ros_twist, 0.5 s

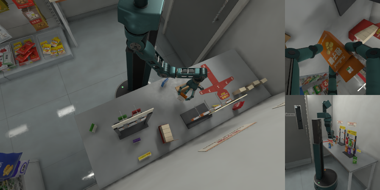R 153 415 123, 63 -32 -71, 62 -34 70, 57, tips 0 -32 151, 34 20 152, -34 20 152. Base. Camera 641 107 1226, -35 -1 -94, -21 97 7

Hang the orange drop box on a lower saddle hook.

twist: {linear: {x: -0.027, y: 0.089, z: -0.003}, angular: {x: -0.01, y: 0.00, z: 0.72}}
gripper: {position: 0.042}
thumb: {thumb_x: 0.000, thumb_y: 0.000, thumb_z: 0.000}
index: {index_x: 0.000, index_y: 0.000, index_z: 0.000}
middle: {middle_x: 0.000, middle_y: 0.000, middle_z: 0.000}
cmd_vel: {linear: {x: 0.000, y: 0.000}, angular: {z: 0.000}}
